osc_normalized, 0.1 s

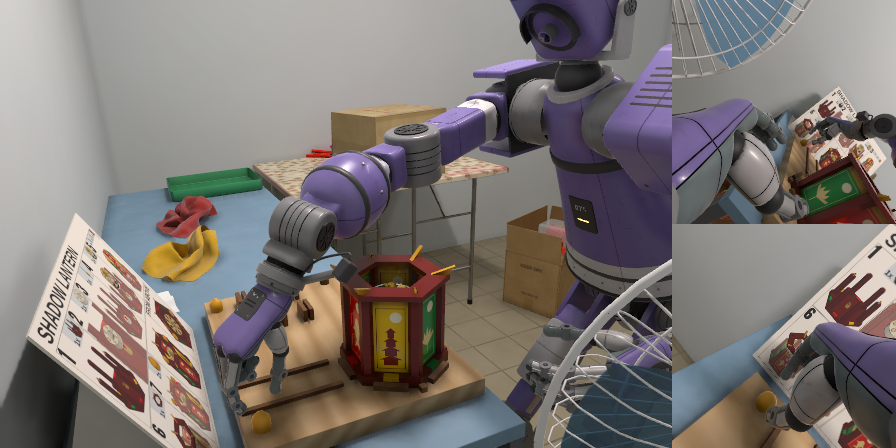R 696 113 83, 0 0 -100, 94 35 0, 22, tips 15 21 124, 15 73 125, 6 44 74, -10 40 66. L 340 229 113, 56 -82 -7, -81 -57 11, 70, tips 15 -4 124, 21 -89 126, 4 -89 125, -12 -90 122. Base. Camera 776 644 486, -33 -89 -32, -93 37 -5

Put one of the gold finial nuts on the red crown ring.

[-0.003, -0.005, -0.039, 0.000, 0.000, -0.006, 0.53, 0.000, 0.000, 0.000, 0.000, 0.000, 0.000, 0.000, 0.000, 0.000, 0.000, 0.000, 0.000, 0.000, 0.000, 0.000, 0.000, 0.000, 0.000, -0.45, 0.000, 0.000, 0.000, 0.000, 0.000, 0.000, 0.000, 0.000, 0.000, 0.000, 0.000, 0.000, 0.000, 0.000, 0.000]
